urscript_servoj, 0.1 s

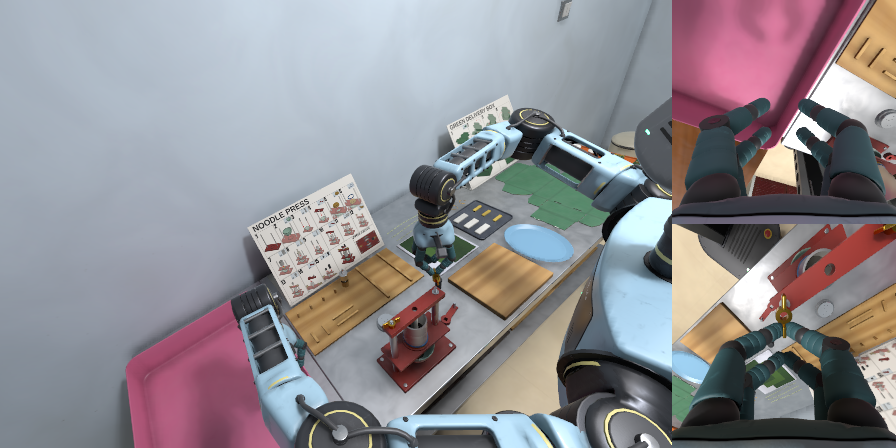R joints 107 25 -92 105 -73 92 -139, 400 -31 268, -1 -1 -100, 78 63 -2, 0, tips 18 -6 130, 19 7 131, -19 5 130, -19 -5 129. L joints 104 47 -114 73 -77 80 -57, 564 330 175, 0 0 -100, 18 -98 0, 28, tips 18 22 131, 19 -22 131, -19 -23 131, -19 23 131. Torso joints 693. Base. Camera 161 458 832, 59 -53 -61, -75 -64 -17
servoj([1.8685, 0.4298, -1.6062, 1.8304, -1.2819, 1.5999, -2.4229]) # right
rq_move(255) # right
set_thumb([0.018, -0.006, 0.130]) # right
set_index([0.019, 0.007, 0.131]) # right
set_middle([-0.019, 0.005, 0.130]) # right
set_ring([-0.019, -0.005, 0.129]) # right
servoj([1.8216, 0.8226, -1.9863, 1.2716, -1.3403, 1.3989, -0.9995]) # left
rq_move(190) # left
set_thumb([0.018, 0.022, 0.131]) # left
set_index([0.019, -0.022, 0.131]) # left
set_middle([-0.019, -0.023, 0.131]) # left
set_ring([-0.019, 0.023, 0.131]) # left
set_torso([0.693])
set_base([0.000, 0.000, 0.0000])

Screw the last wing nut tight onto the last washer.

servoj([1.8304, 0.4270, -1.6171, 1.8263, -1.3278, 1.5831, -2.5732]) # right
set_thumb([0.018, 0.011, 0.120]) # right
set_index([0.019, -0.023, 0.112]) # right
set_middle([-0.019, -0.019, 0.115]) # right
set_ring([-0.019, 0.018, 0.114]) # right
set_middle([-0.019, -0.022, 0.131]) # left
set_base([0.000, 0.000, -0.0002])
